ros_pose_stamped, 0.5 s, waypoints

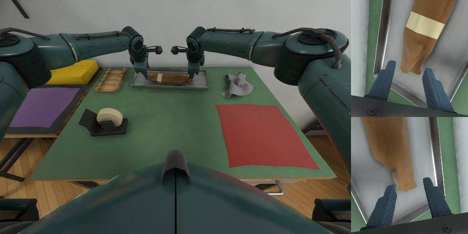R 694 -80 884, 49 -2 -87, 87 -3 49, 41. L 702 148 886, 51 -2 -86, -86 3 -51, 41. Base. Head 0 50. Camera 106 0 1228, 64 0 -77, 0 -100 0
right_pose: {position: {x: 0.6943, y: -0.0797, z: 0.8842}, orientation: {x: 0.696, y: 0.672, z: 0.176, w: 0.183}}
right_gripper: {position: 0.0412}
left_pose: {position: {x: 0.7023, y: 0.1483, z: 0.8857}, orientation: {x: -0.670, y: 0.695, z: -0.190, w: 0.182}}
left_gripper: {position: 0.0415}
base: {forward: 0.0000, left: 0.0000, turn_left: 0.000}
head: {pan: 0.001, tilt: 0.872}

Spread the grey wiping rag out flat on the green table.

right_pose: {position: {x: 0.6768, y: -0.0808, z: 0.9154}, orientation: {x: 0.699, y: 0.675, z: 0.163, w: 0.171}}
right_gripper: {position: 0.0573}
left_pose: {position: {x: 0.6842, y: 0.1477, z: 0.9185}, orientation: {x: -0.671, y: 0.698, z: -0.178, w: 0.175}}
left_gripper: {position: 0.0576}
base: {forward: -0.0001, left: 0.0000, turn_left: 0.000}
head: {pan: 0.003, tilt: 0.872}
